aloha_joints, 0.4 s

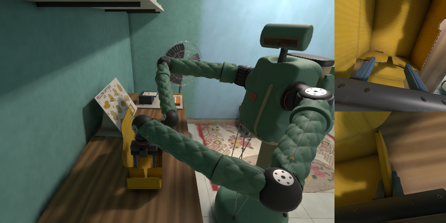R joints 98 31 -114 114 55 -77 109, 766 -72 25, 51 -16 -85, -30 -95 0, 10. L joints 80 36 -79 94 82 -95 -50, 835 134 84, 0 -1 -100, -96 28 0, 70. Torso joints 583. Base. Camera 939 815 689, -26 -86 -44, -96 29 0
[1.395, 0.627, -1.385, 1.636, 1.433, -1.653, -0.866, 0.64, 1.716, 0.546, -1.996, 1.989, 0.963, -1.337, 1.902, 0.09, 0.583, 0.000, 0.000, 0.000]

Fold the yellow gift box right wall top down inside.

[1.390, 0.626, -1.388, 1.634, 1.432, -1.649, -0.867, 0.64, 1.711, 0.545, -2.004, 1.989, 0.942, -1.341, 1.909, 0.08, 0.581, 0.000, 0.000, 0.000]
